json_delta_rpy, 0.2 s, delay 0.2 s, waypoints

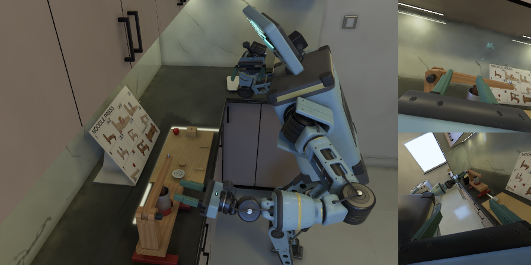R 304 -1 353, 9 96 -27, 98 -14 -16, 110. L 388 634 252, 98 6 18, 7 -100 -4, 54. Base. Camera 109 1307 931, 26 -80 -55, -96 -28 -3

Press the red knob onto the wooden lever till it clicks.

{"right": {"position": {"x": 0.1, "y": 0.1, "z": 0.1}}, "left": {"position": {"x": 44.7, "y": -90.2, "z": 20.7}, "rotation": {"roll": 1.0, "pitch": 12.9, "yaw": -3.1}}, "base": {"forward": -0.4, "left": -0.4, "turn_left": 0.0}}
